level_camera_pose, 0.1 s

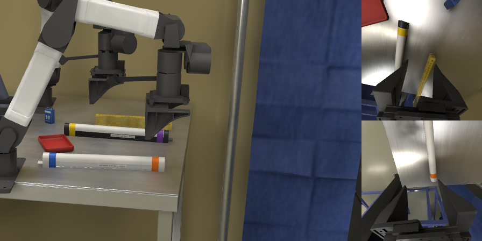R -54 431 1324, 0 100 0, -6 1 100, 75. L -234 453 1669, 3 100 -3, -3 4 100, 62. Camera 549, 2 29 96, 100 -6 0
R487608581500600500494501600075 L442613667503600497497504600062

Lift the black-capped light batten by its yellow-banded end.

L435617657502600497499503600062
